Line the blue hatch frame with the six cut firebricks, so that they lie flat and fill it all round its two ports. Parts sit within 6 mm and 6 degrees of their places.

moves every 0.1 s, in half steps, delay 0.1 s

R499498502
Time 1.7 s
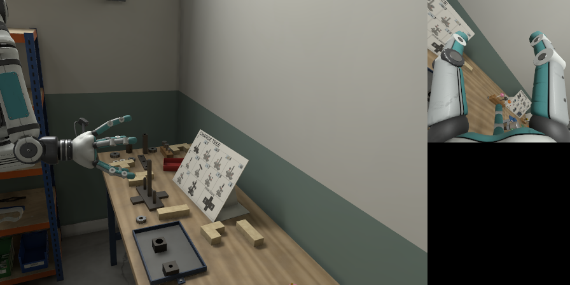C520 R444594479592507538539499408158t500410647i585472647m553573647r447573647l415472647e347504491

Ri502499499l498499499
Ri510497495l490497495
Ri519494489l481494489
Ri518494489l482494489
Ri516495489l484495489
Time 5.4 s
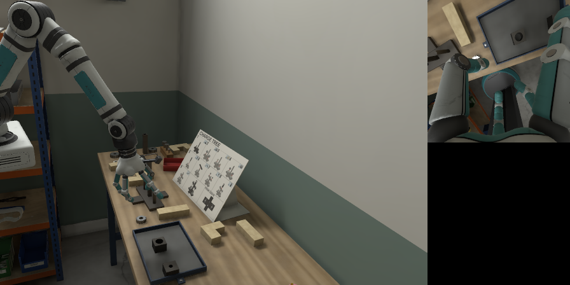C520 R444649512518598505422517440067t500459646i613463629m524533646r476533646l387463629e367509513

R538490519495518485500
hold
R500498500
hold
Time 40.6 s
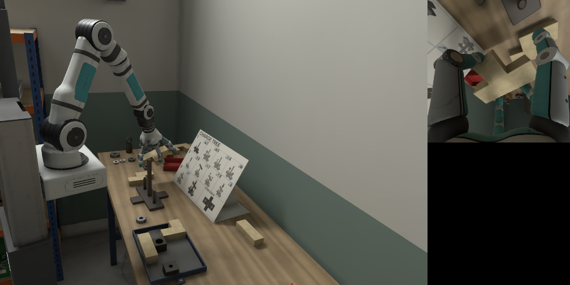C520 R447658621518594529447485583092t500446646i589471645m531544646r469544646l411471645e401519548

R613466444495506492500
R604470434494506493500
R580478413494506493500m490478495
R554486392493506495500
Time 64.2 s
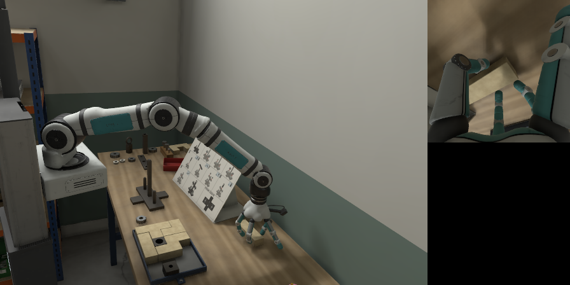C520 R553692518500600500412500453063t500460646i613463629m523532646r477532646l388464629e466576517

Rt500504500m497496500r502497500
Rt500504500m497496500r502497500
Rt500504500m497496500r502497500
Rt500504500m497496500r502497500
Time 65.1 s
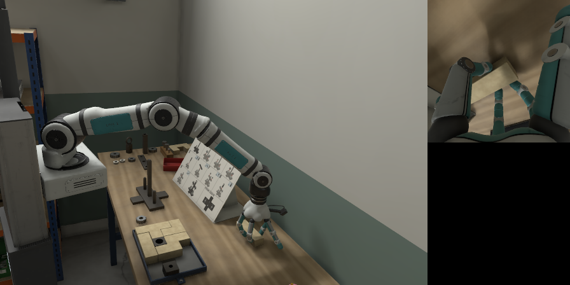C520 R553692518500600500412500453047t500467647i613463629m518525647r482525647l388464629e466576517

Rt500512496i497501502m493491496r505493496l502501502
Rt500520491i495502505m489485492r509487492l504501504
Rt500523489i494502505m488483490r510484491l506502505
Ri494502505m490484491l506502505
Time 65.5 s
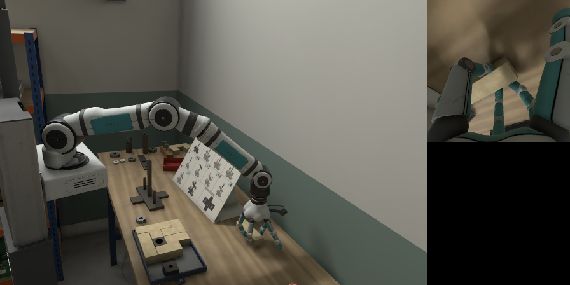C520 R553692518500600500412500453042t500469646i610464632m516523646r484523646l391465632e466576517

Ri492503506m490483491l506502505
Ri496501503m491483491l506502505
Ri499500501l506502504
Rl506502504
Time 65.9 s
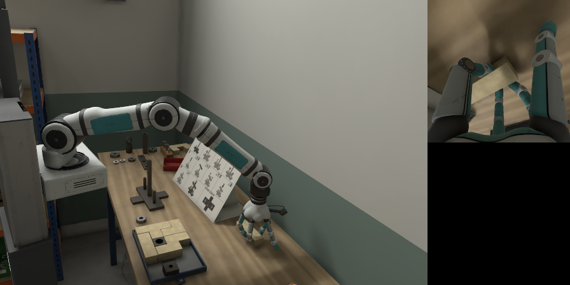C520 R553692518500600500412500453041t500470646i599468641m515523646r484523646l398467638e466576517

Ri501500499l507502504
Rr508484492l507502504
Rm491483491l507502504
Ri497501502l507503504
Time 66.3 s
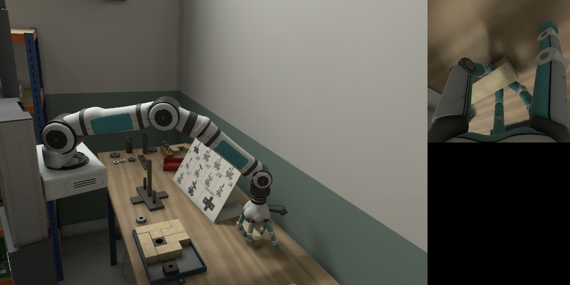C520 R553692518500600500412500453041t500470646i599468640m516523646r485523646l405468642e466576517

hold
hold
R491470496
R484442492
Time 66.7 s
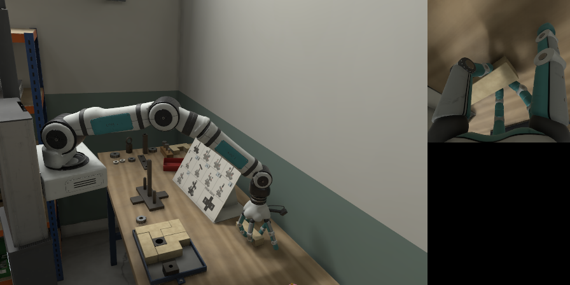C520 R553690517500600500412500453041t500470646i596469642m516523646r485523645l408469644e465574517

R475420482500502489500r506483492l503502501
R460416474501502481500
R457422473501502470500
R458438476498502461500
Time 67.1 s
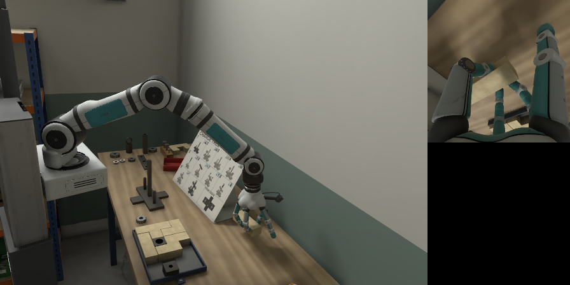C520 R547674513514599500412512454041t500470646i596469642m516523646r485523645l410470644e455552515

R454446474498502461500
R438440461498502471500
R420440446497502484500r505482492
R404458436496504494500
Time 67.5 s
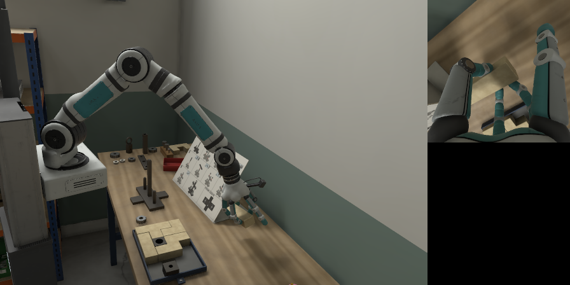C520 R537663506535594498416530454041t500470646i596469642m516523646r485523645l410470644e443537513

R398484431497504503500
R398508430498504512500
R404526432498504523500
R418544439505504538500
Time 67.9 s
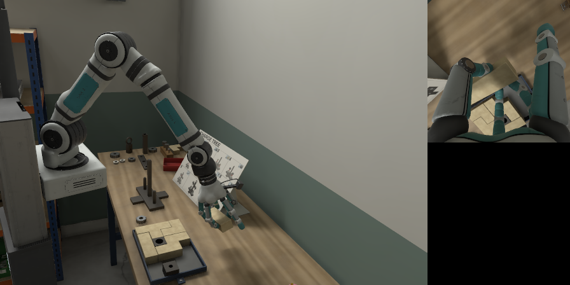C520 R513662490529596495413524456041t500470646i596469642m516523646r485523646l410469644e429526506

R434556449509502548500
R449556459510502542500
R458552469505502526500m491483491r504481491
R469544480502500511500
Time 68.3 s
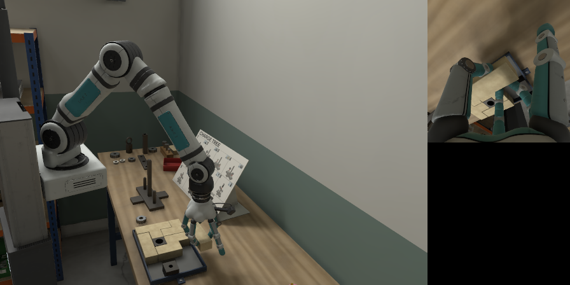C520 R502673481503600500409503459041t500470646i596469642m516523646r485523646l410469644e436532501

R479536488500500504500
R489518494
hold
R497498501
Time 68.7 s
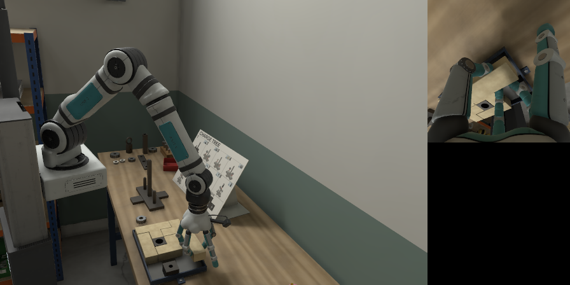C520 R498680479500600501409500459041t500469646i596469642m516523646r484523646l410469644e439536497

R497498501
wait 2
R498500499
R496506499502502501500
R496514499m492483491r503481491
R497518501
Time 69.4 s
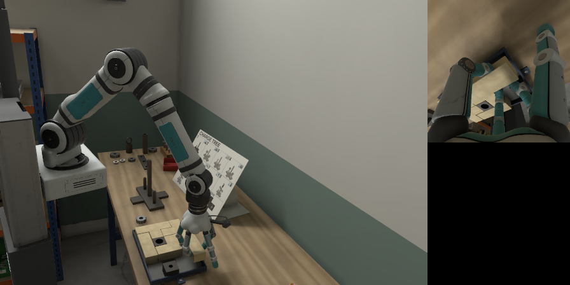C520 R498681479499600501409500459041t500469646i596469642m516523646r484523646l410469644e441537497

R497518501
R495514502
R493514502
R495516502
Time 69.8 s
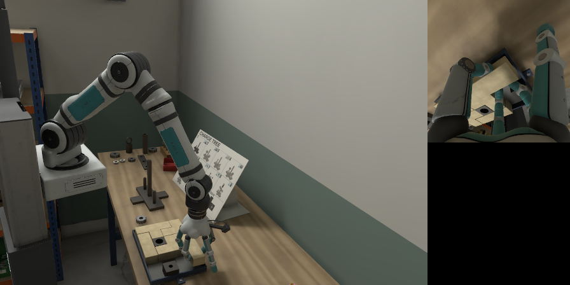C520 R498685479499600501409500460041t500469646i596469642m516522646r484523645l410469644e442539496

R500518500
R502516501
R502512501
R500508500
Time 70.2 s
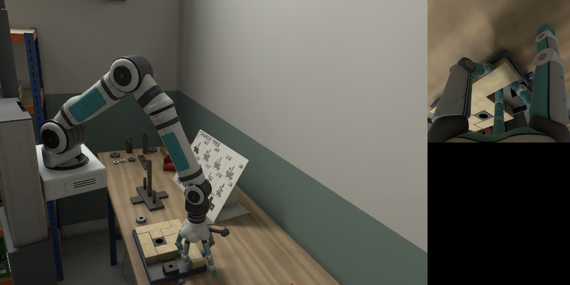C520 R498689479499600501409500459041t500469646i596469642m516522646r484523645l410469644e444542496

hold
Rt500522489m493483492r502481492
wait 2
R497498501t500516493m495488495r503487495l501502501
Rt500505498m498496499r500496499l500501500
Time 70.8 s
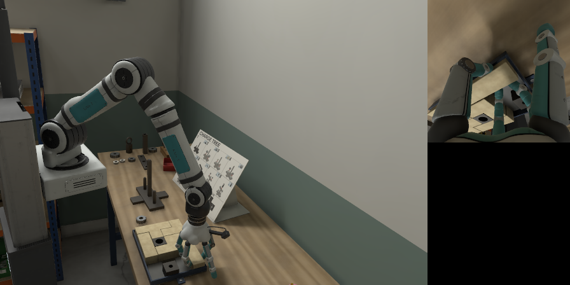C520 R498691479499600501409500459042t500469646i596469642m516523646r484523646l410469644e445543495

Rt500499500m501500500r499500500l501500500
Rr499500500l501500500
Rm500500499r499500500l500501500
Rt500500499m500500499r499500499l499500500
Rt500497500i501500499m502503500r497502500l498500500
Rt500494500i507498495m505506500r495505500l491498496
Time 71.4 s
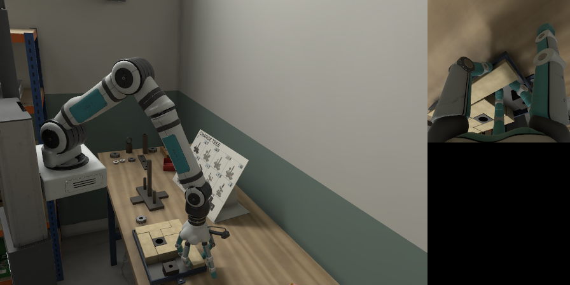C520 R498691479499600501409500459046t500467646i596469642m517525646r483525646l410469644e445543495

Ri510497493r494505500l487497493
Rt500498500i511496492r497503500l487497492
R497492501t500499500i510497492m502502500r498503500l488497491
R495468509500498500500t500496500i507498494m503504500r497504500l491498492
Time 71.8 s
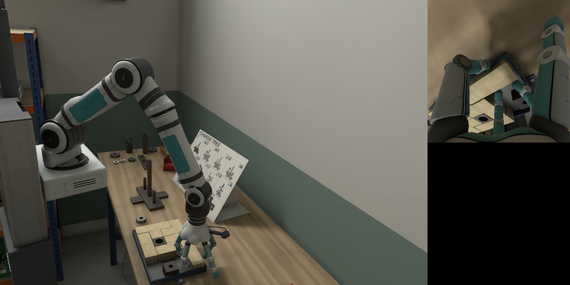C520 R498691479499600501409500459059t500462646i605466636m522530646r478530646l398466638e445543495

R491440518501492498500t500495500m503505500r497505500l493498494
R488420532497478490500i502499497
R483416540492466482500
R481420544488462470500i502499498
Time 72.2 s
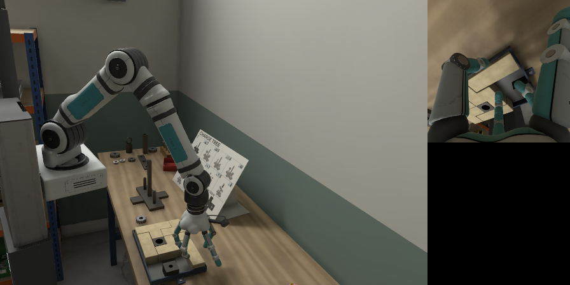C520 R497678484504600500414503450070t500457646i611464631m525535646r475535646l388463629e434531502

R479428543486460463500i502499498
R479430545485454466500i504499496
R481430551483450477500i502499498
R482430553485446490500
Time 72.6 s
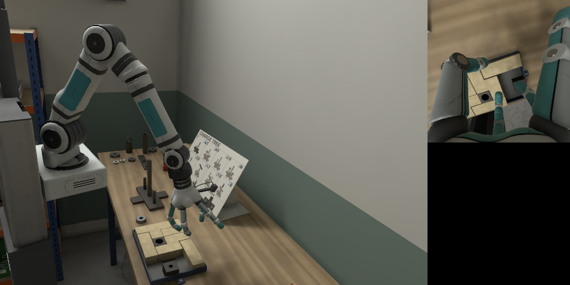C520 R494664492526596495433514427070t500457646i612464630m525535646r475535646l387463629e420520508

R481430557485442499500
R479436561486440503500
R479442562488442504500
R480448565488442504500
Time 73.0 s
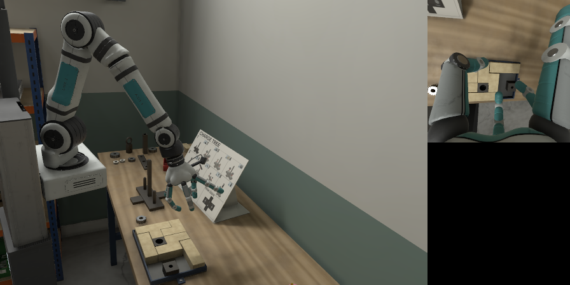C520 R489648506532595497475505403070t500457646i613463629m525535646r475535646l387463629e399513515

R479454567487440501500
R478464569487440501500
R478472571489442502500
R477478573489442500500
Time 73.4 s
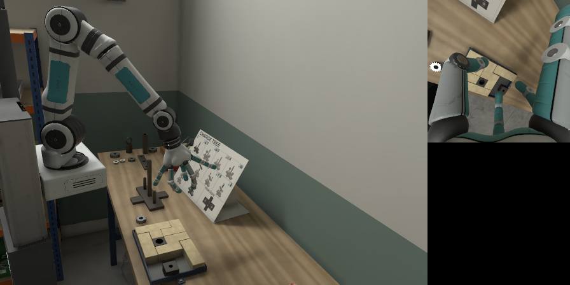C520 R485639519532595500514496401070t500457646i613463629m525535646r475535646l387463629e390511517

R476484574489440500500
R475490578489440500500
R475494578490442498500
R474496580491442496500
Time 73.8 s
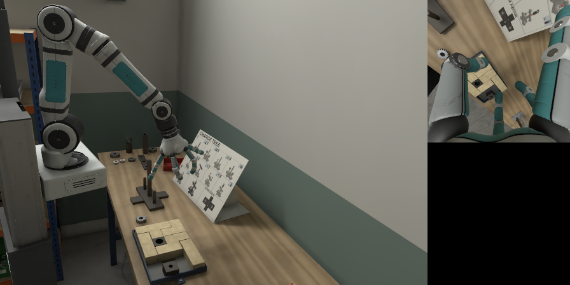C520 R480636536531595505555487417070t500457646i613463629m525535646r475535646l387463629e385511517

R473498582491440496500
R473498584491440496500
R473500588493440497500
R472500592494442498500
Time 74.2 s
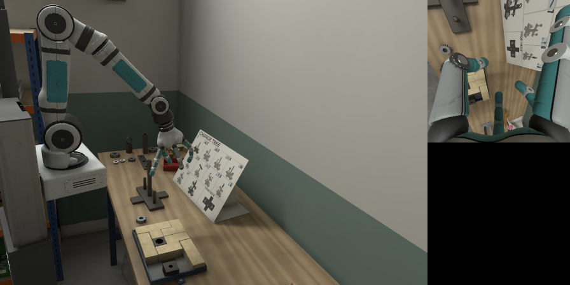C520 R474635556529595511587479455070t500457646i613463629m525535646r475535646l387463629e384511518

R471500594496444499500
R470498591497448497500
R472498586497456497500
R476498574497466497500
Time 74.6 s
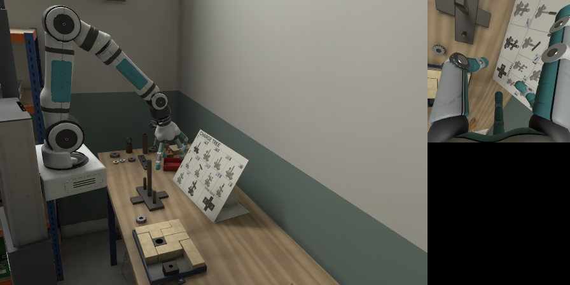C520 R467635576526595518597475494070t500457646i613463629m525535646r475535646l387463629e387511521

R481500561497476497500
R490500533501486498500
R496498509
hold
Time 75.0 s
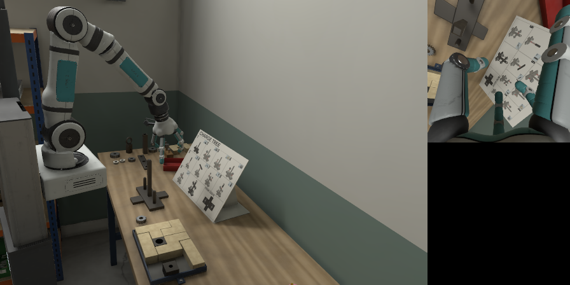C520 R464636587524595520596473509070t500457646i613463629m525535646r475535646l387463629e388511523

hold
hold
hold
R502500494
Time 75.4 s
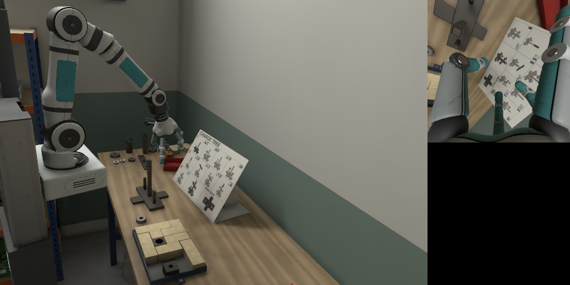C520 R464635587524595521596473509070t500457646i613463629m525535646r475535646l387463629e388511523

hold
R502500494
hold
hold
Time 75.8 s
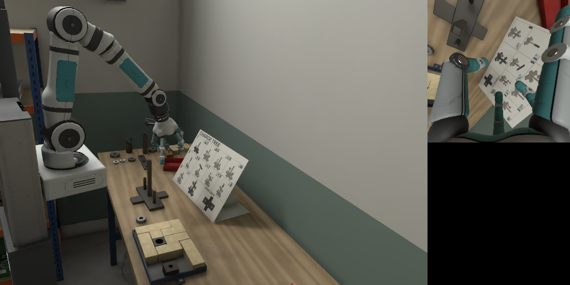C520 R464636587524595521596473509070t500457646i613463629m525535646r475535646l387463629e389511523

hold
B501502500
B504508500
B510517500
B516527500
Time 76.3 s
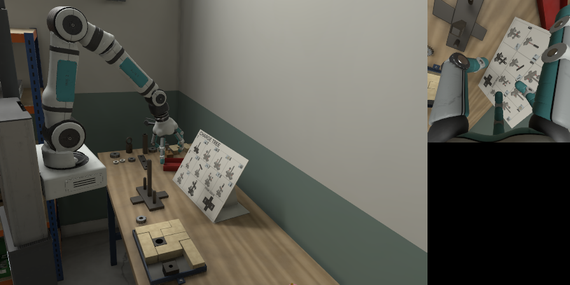C520 R464635589524595521596473509070t500457646i613463629m525535646r475535646l387463629e388511527

B521536500
B525544499
B528550499
B531555499
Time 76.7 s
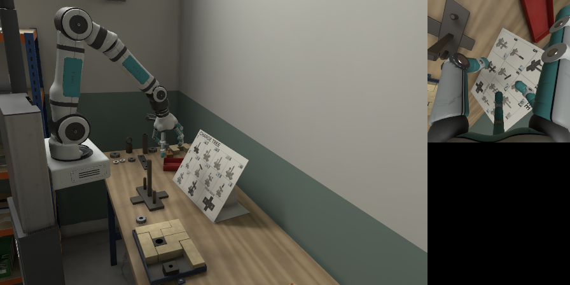C520 R461636610524595521596473509070t500457646i613463629m525535646r475535646l387463629e385511547

B533557500
B534558500
B533558500
B531556499
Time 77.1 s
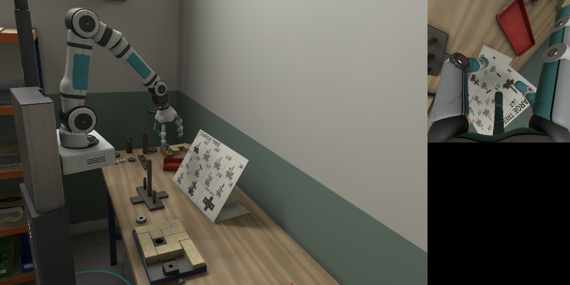C520 R458636639524595521596473509070t500457646i613463629m525535646r475535646l387463629e382511576

B529552499
R500498496 B527546499
B523540500
B518532500
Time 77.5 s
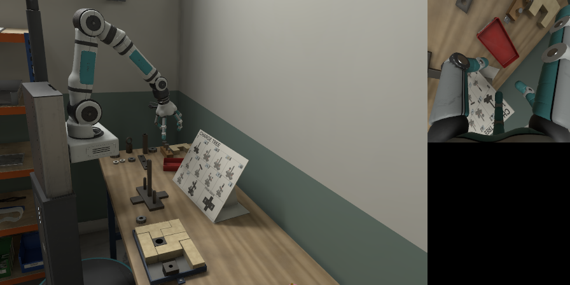C520 R455636663524595521596473508070t500457646i613463629m525535646r475535646l387463629e379511599

B513523500
B507513500
R502498494500500500500
hold
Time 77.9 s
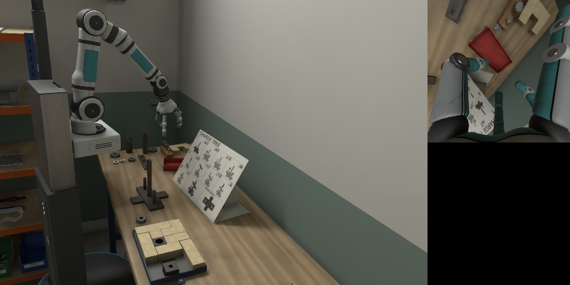C520 R454636670524595521596473508070t500457646i613463629m525535646r475535646l387463629e378511607

R499498497
hold
hold
hold
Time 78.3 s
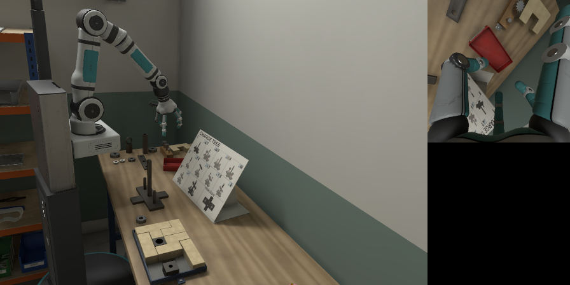C520 R454636670524595521596473508070t500457646i613463629m525535646r475535646l387463629e378511607

hold
hold
R505514527499490497500
R511530562495478496500
R518544590494464493500
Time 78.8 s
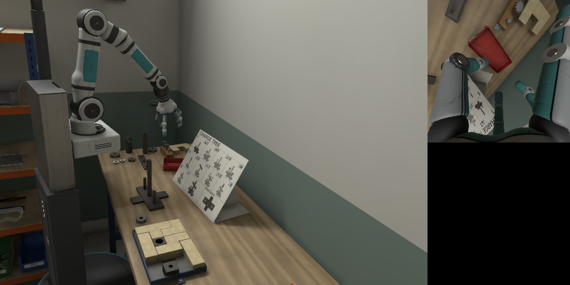C520 R454638674525595521595472514070t500457646i613463629m525535646r475535646l387463629e383513612

R521552604495452490500
R520554608494444487500
R520552608492440486500
R518550605493438485500
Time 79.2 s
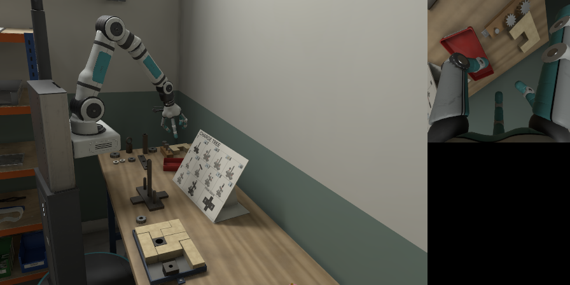C520 R459649696523594524582468548070t500457646i613463629m525535646r475535646l387463629e396520630

R518550605493438485500
R519550603491438484500
R519550603490442486500
R518546594491452490500
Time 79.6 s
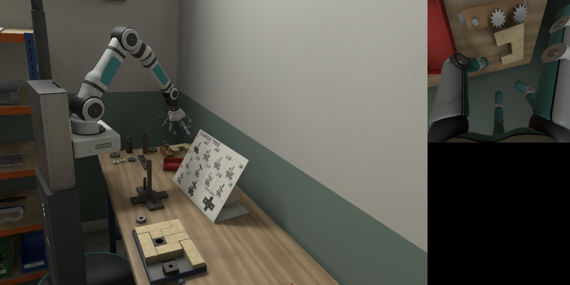C520 R462659717522594527553465577070t500457646i613463629m525535646r475535646l387463629e403529642

R516538583491462495500
R513530569493472495500
R510524553497480497500
R504512529499488497500
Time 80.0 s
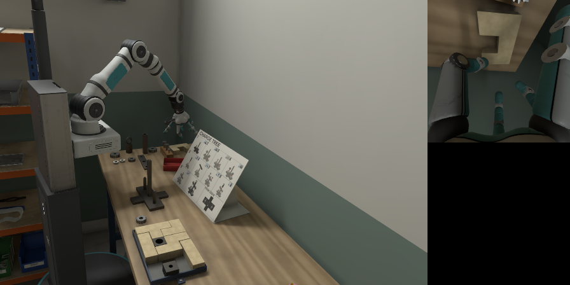C520 R466669737519595526524470592070t500457646i613463629m525535646r475535646l387463629e410545657

R502502507
hold
hold
hold
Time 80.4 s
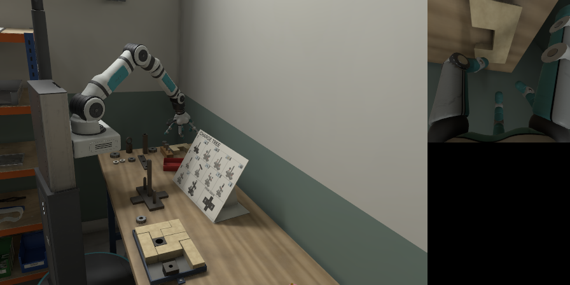C520 R467670739518595526521470593070t500457646i613463629m525535646r475535646l387463629e410546658

R501498498
R501516503492500505500
R503548510474500518500
R504570512465500525500
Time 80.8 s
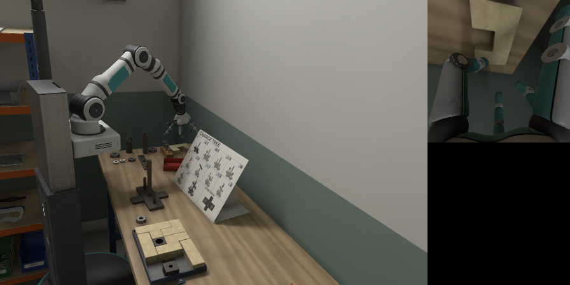C520 R467675740513597518522479595070t500457646i613463629m525535646r475535646l387463629e412553662

R505576510468500524500
R503564503477498517500
R499550497488498508500
R500530496497500501500t500502500m499498500r501498500
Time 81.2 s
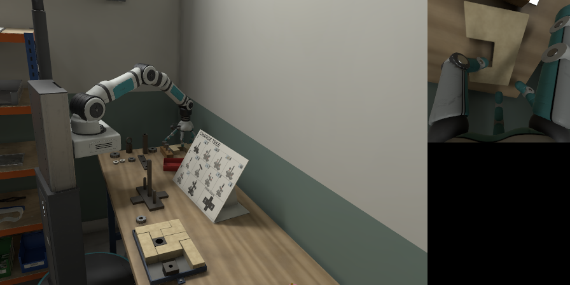C520 R467689742500600500523500597070t500457646i613463629m525535646r475535646l387463629e417570669

R499512497t500504500m498496500r502496500
hold
Rt500504500m498497500r502497500
Rt500504500m498497500r502497500
